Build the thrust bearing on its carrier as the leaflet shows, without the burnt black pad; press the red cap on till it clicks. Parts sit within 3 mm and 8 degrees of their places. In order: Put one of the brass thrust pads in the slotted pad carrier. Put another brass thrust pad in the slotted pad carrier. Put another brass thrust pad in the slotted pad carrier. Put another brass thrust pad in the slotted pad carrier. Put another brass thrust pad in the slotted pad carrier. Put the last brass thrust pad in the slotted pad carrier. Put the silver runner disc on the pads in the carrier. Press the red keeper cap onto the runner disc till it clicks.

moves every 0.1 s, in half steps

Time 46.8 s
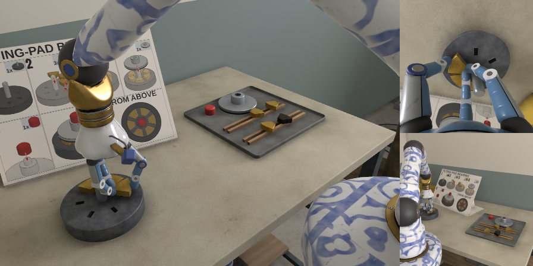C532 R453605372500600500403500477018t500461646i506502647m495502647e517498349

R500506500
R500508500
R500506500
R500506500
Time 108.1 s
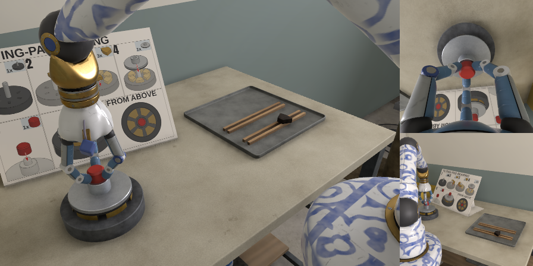C532 R448594370496600503402495519024t500482645i518510645m481511646e518494342

hold
hold
Rt500523487i471483480m530482479
Rt500508496i489494495m511493495
Rt500499500i500500501m500500501
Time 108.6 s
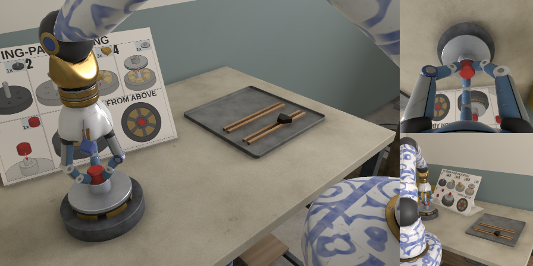C532 R448594370496600503402495519026t500481645i518511646m480511647e518494341

Rt500499500i501500500m499501500
Rt500499499i501501499m499501499
R502498499t500499499i501501499m499501499
Rt500495500i504503499m496502499
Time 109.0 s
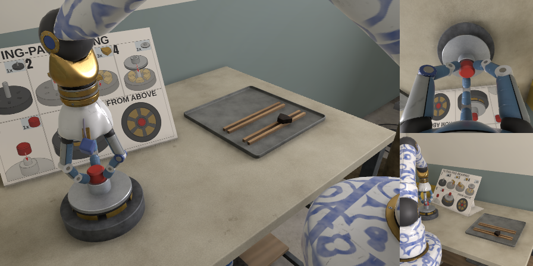C532 R448593370496600503402495519032t500478645i521512646m478513646e518494341

Rt500493501i506503500m495503500
Rt500494501m497502500
Rt500496501i503501501
hold
hold
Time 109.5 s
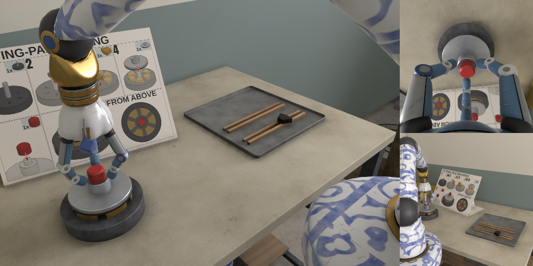C532 R448593370496600503402495519043t500471646i526515646m475515646e518494341

R500484500t500494500i505503500m495503500
R500462500t500488500i509506500m490506500
R506434498499500498500t500484500i514508500m486508500
R517412494t500483500i515509500m484509500
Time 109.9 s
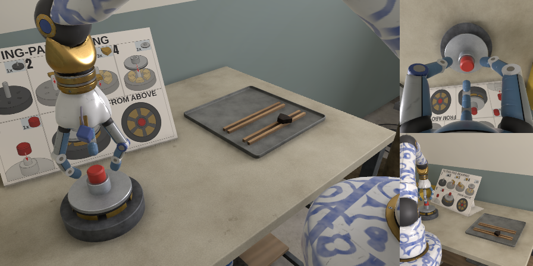C532 R448586370496600503402496519064t500459647i534520647m466520646e521491341

R544410487497500497500
R571422478496500495500
R586436473496500495500
R586450473496500495500
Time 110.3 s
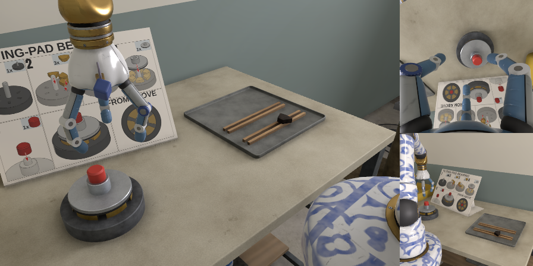C532 R461569366498600501402497519088t500448646i545526647m455526646e534478337

R567464480
R542478486
R521490493499502496500
hold
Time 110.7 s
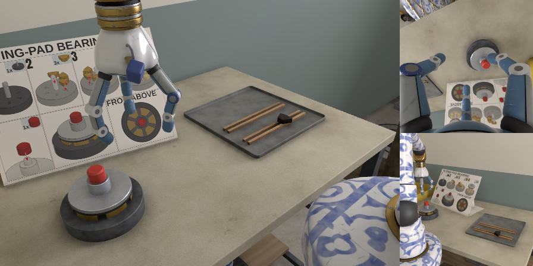C532 R472563362499600500402499520088t500448647i545526647m455526646e544472335

R500500500499500498500
R500500500
hold
hold
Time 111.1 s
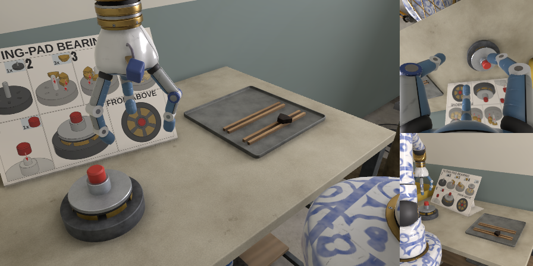C532 R472563362500600500402500520088t500448647i545526647m455526646e543473335

hold
hold
hold
hold
